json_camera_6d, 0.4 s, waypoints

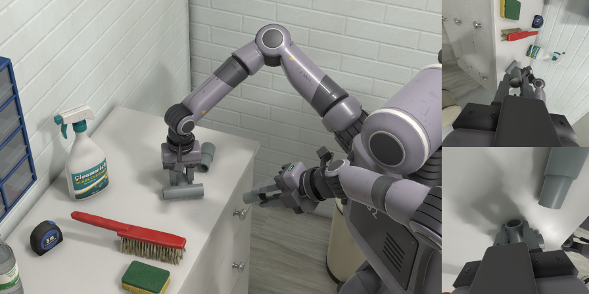R -102 92 1896, -2 76 65, 99 -9 14, 32. L 89 102 1564, -71 19 68, -51 -80 -31, 26. Camera 1325, 0 -76 -65
{"right": {"position": [-0.102, 0.092, 1.896], "rotation": [-0.168, -0.645, 0.745, 0.985, -0.091, 0.143], "gripper": 0.032}, "left": {"position": [0.089, 0.102, 1.564], "rotation": [-0.479, 0.572, -0.666, -0.515, -0.797, -0.315], "gripper": 0.026}}

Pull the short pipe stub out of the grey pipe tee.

{"right": {"position": [-0.102, 0.094, 1.898], "rotation": [-0.168, -0.645, 0.745, 0.985, -0.092, 0.143], "gripper": 0.059}, "left": {"position": [0.089, 0.102, 1.564], "rotation": [-0.479, 0.572, -0.666, -0.514, -0.798, -0.315], "gripper": 0.000}}
